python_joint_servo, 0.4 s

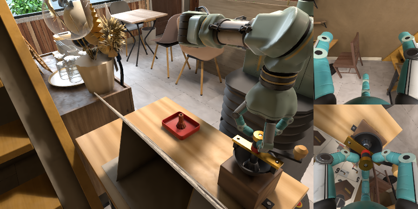R joints 106 -10 -83 74 -118 122 125, 427 154 181, 0 0 -100, -18 98 0, 30, tips 0 -23 131, 20 11 132, -20 11 132. L joints -17 71 72 135 -141 83 -55, 399 508 381, 99 14 -7, 15 -89 43, 142, tips 0 82 147, 71 -41 147, -71 -41 147. Torso joints 244. Base. Camera 802 324 540, -43 -70 -57, -82 56 -7
right.servo_j([1.856, -0.183, -1.443, 1.297, -2.054, 2.122, 2.180])
right.gripper.move(0.030)
right.move_thumb(0.000, -0.023, 0.131)
right.move_index(0.020, 0.011, 0.132)
right.move_middle(-0.020, 0.011, 0.132)
left.servo_j([-0.298, 1.243, 1.251, 2.354, -2.456, 1.441, -0.960])
left.gripper.move(0.142)
left.move_thumb(0.000, 0.082, 0.147)
left.move_index(0.071, -0.041, 0.147)
left.move_middle(-0.071, -0.041, 0.147)
torso.move(0.244)
base.move(0.000, 0.000, 0.000)

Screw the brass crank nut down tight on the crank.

right.servo_j([1.902, -0.177, -1.509, 1.295, -1.932, 2.030, 1.287])
right.gripper.move(0.033)
right.move_thumb(0.000, -0.024, 0.132)
right.move_index(0.021, 0.012, 0.132)
right.move_middle(-0.021, 0.012, 0.132)
left.servo_j([-0.298, 1.244, 1.252, 2.353, -2.456, 1.441, -0.960])
